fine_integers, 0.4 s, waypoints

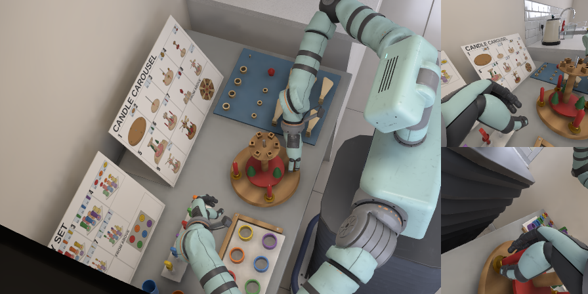R 286 -50 867, 1 1 -100, -25 97 1, 24, tips 13 21 105, 19 57 105, 3 58 105. L 424 198 991, -34 -51 -79, -84 55 1, 16, tips 13 -25 105, 18 -54 105, 3 -53 105. Base. Camera 105 699 2453, 23 -41 -89, -93 -35 -8
28607,-4958,86737,-3942,31066,207,2385,1267,2131,10495,1864,5736,10536,302,5814,10500,42402,19815,99066,12078,-22211,4060,1619,1276,-2482,10476,1774,-5373,10531,335,-5350,10500,0,0,0

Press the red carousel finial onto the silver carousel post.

28115,-5051,86814,-3943,31064,206,2912,1272,1827,10488,1818,6032,10534,305,6067,10500,42392,19836,99064,12078,-22210,4060,1658,1281,-2479,10477,1773,-5308,10579,334,-5338,10494,13,-3,1
